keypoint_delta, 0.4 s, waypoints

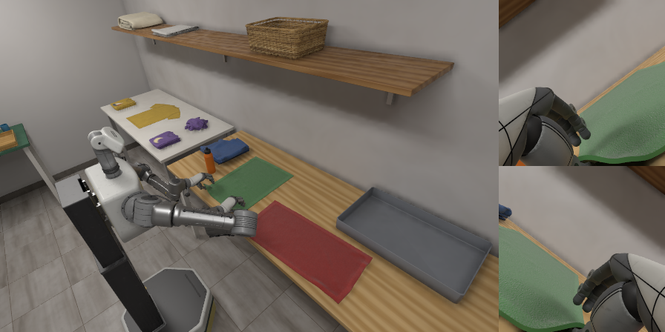R -169 1098 1134, 42 81 41, 57 -59 57, 29, tips 15 28 134, 25 74 135, 7 74 135, -11 74 132. L -356 1098 1352, 47 81 35, -65 59 -49, 30, tips 15 -28 134, 25 -74 135, 6 -74 135, -11 -75 132. Base. Camera 1131, -5 58 81, 100 9 0

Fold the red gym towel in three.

R496500496498503498503497503t500497500i500501500m500502500r500502500 L496500497498503498503497502t500503500i500498500m500499500r500499500 B500500500
